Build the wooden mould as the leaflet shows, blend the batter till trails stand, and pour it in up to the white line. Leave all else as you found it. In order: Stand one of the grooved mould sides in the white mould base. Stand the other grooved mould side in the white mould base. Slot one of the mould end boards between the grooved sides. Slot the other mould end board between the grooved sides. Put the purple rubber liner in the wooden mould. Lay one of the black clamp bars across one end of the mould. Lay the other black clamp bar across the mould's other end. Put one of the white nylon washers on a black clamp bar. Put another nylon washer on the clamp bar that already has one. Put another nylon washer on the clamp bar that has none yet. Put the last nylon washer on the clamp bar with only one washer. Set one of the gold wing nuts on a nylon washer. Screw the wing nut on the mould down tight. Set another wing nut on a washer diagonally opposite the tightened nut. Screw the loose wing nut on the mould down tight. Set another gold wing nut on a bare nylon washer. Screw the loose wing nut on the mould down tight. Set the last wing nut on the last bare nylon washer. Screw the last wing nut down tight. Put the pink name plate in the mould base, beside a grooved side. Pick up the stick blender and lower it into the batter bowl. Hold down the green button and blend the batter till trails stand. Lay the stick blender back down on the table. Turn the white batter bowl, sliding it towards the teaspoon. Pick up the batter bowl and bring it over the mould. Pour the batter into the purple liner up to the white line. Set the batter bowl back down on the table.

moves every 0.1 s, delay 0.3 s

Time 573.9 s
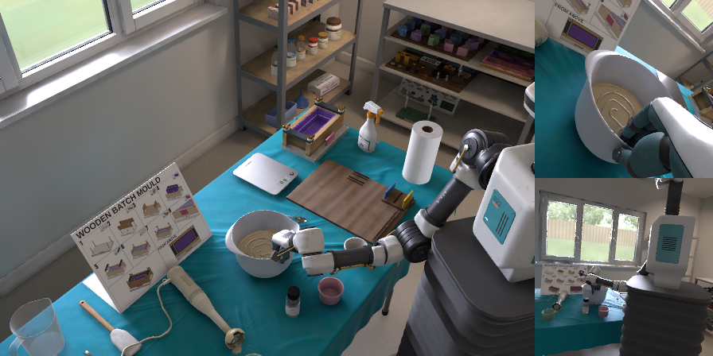C542 R511830521496600505445493583000t515539624i520552625m503551625r488556620l473559609e606792505

R514499519501484500500
R513498521501484500500
R512499521500484500500t504536481i499483492r500498500l500497499
R510499522500483500500
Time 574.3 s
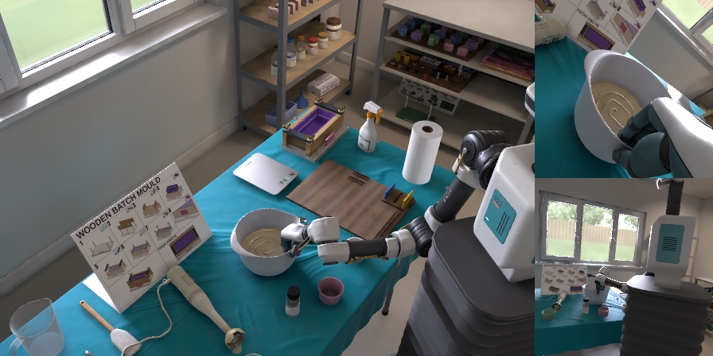C542 R518830526495600504428493569000t515539624i521551625m503551625r488556620l473559609e617796514

R509499522501483501500
R508498523501484501500
R506499523501484501500i500482492m501494497r500498499
R504499524501484500500
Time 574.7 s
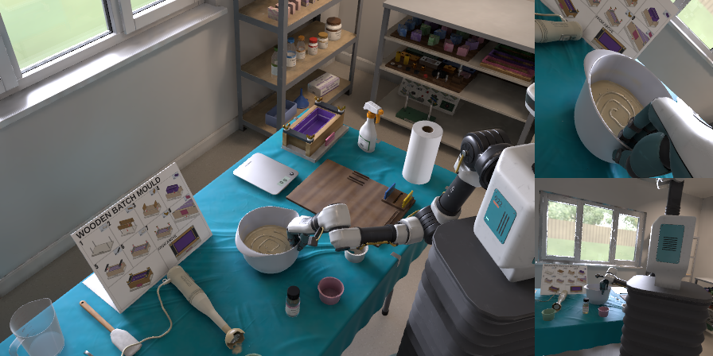C542 R523830533494600502415494552000t515539624i519551625m503551625r488555621l473558609e626797528

R503499523501483500500
R502499523501483500500t504537480i498485492l499498500
R501499523500483501500
R499499523500484501500
